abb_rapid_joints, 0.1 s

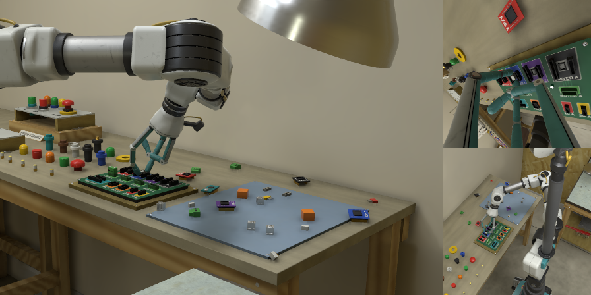R joints 104 63 -115 106 -64 53 -4, 493 -131 26, 1 51 -86, -83 -48 -29, 41, tips 0 -18 199, -38 -22 123, -16 8 199. Torso joints 280. Base. Camera -448 -1244 418, 72 66 -22, 67 -74 2
MoveAbsJ [104.4,62.5,-115.3,106.2,-63.7,53.3,-3.9], vmax, fine, tool0;
g_MoveTo 40.7;
Set_thumb [0.0,-18.3,199.3];
Set_index [-38.1,-22.2,122.8];
Set_middle [-15.9,8.1,199.4];
Set_torso [279.8];
Set_base [0.0,0.0,0.0];

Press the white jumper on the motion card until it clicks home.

MoveAbsJ [104.8,62.3,-115.3,106.2,-64.0,53.8,-3.8], vmax, fine, tool0;
g_MoveTo 40.4;
Set_thumb [0.0,-18.4,199.3];
Set_index [-37.7,-22.2,123.1];
Set_middle [-14.9,9.1,199.4];
Set_base [0.1,0.1,0.0];
